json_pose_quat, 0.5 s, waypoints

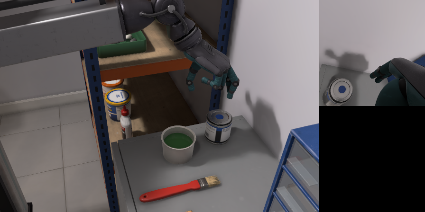R 135 834 188, 1 0 -100, 52 85 1, 80, tips 15 0 122, 24 95 122, 6 95 123, -9 31 78, -19 32 70. Camera 716 528 629, -76 22 -61, 29 96 0
{"arm": {"position": [0.135, 0.834, 0.188], "rotation": [0.002, 0.272, 0.962, 0.003], "gripper": 0.080, "thumb": [0.015, 0.000, 0.122], "index": [0.024, 0.095, 0.122], "middle": [0.006, 0.095, 0.123], "ring": [-0.009, 0.031, 0.078], "little": [-0.019, 0.032, 0.070]}}

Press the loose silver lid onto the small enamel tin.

{"arm": {"position": [0.136, 0.832, 0.189], "little": [-0.018, 0.032, 0.069]}}
